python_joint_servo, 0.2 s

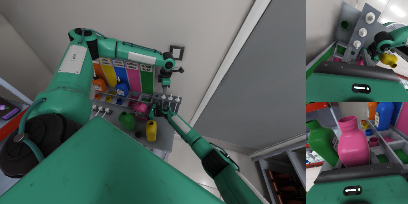R joints 43 -14 -75 51 -67 42 -85, 455 374 88, -27 91 -30, 96 28 -1, 62. L joints 101 47 -113 100 94 -74 -6, 597 265 245, 1 0 -100, -84 -54 -1, 36. Torso joints 711. Base. Camera 121 45 738, 54 35 -76, 55 -84 0
right.servo_j([0.748, -0.242, -1.305, 0.894, -1.167, 0.740, -1.491])
right.gripper.move(0.062)
left.servo_j([1.757, 0.816, -1.970, 1.752, 1.642, -1.286, -0.098])
left.gripper.move(0.036)
torso.move(0.711)
base.move(0.000, 0.000, 0.000)

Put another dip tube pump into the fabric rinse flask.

right.servo_j([0.749, -0.241, -1.305, 0.896, -1.167, 0.740, -1.488])
right.gripper.move(0.057)
left.servo_j([1.731, 0.804, -1.996, 1.740, 1.624, -1.245, -0.103])
torso.move(0.710)
